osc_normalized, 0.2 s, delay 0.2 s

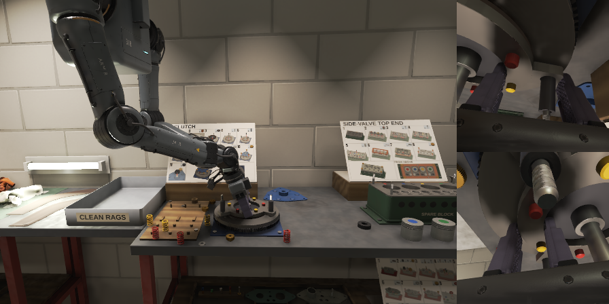R 441 -16 56, 35 0 -94, -4 100 -2, 32. L 438 130 59, 52 1 -85, -2 100 0, 66. Base. Camera 426 -847 419, -6 98 -18, 100 5 -2

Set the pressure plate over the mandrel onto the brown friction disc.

[0.001, 0.000, 0.006, 0.000, 0.000, 0.000, 0.01, 0.000, 0.000, 0.006, 0.000, 0.000, 0.000, -0.72, 0.000, 0.000, 0.000]
